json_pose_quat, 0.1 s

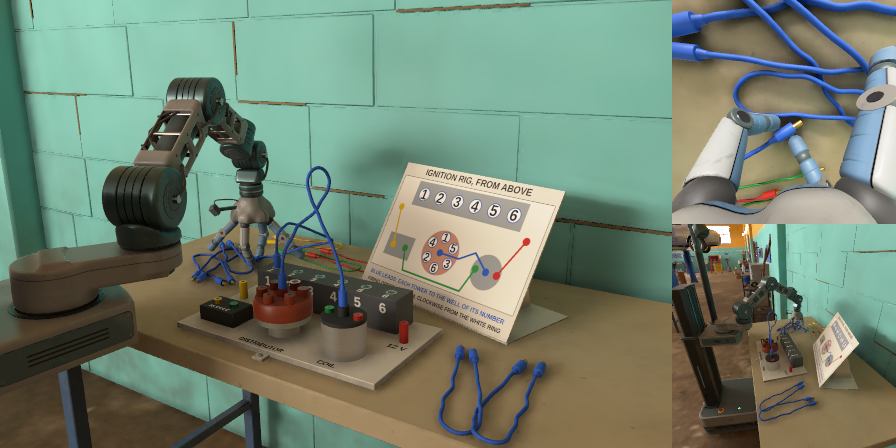R 631 140 9, 0 0 -100, 92 39 0, 23, tips 0 -20 157, 124 0 138, 0 22 157, -124 0 138. Base. Camera -398 -1075 529, 71 65 -27, 67 -74 -2
{"arm": {"position": [0.631, 0.140, 0.009], "rotation": [0.001, 0.551, 0.834, -0.001], "gripper": 0.023, "thumb": [0.000, -0.020, 0.157], "index": [0.124, 0.000, 0.138], "middle": [0.000, 0.022, 0.157], "ring": [-0.124, 0.000, 0.138]}, "base": [0.000, 0.000, 0.000]}

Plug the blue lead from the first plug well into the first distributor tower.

{"arm": {"position": [0.629, 0.140, 0.005], "rotation": [0.001, 0.552, 0.834, -0.002], "gripper": 0.020, "thumb": [0.000, -0.019, 0.159], "middle": [0.000, 0.018, 0.157], "ring": [-0.123, 0.000, 0.139]}}
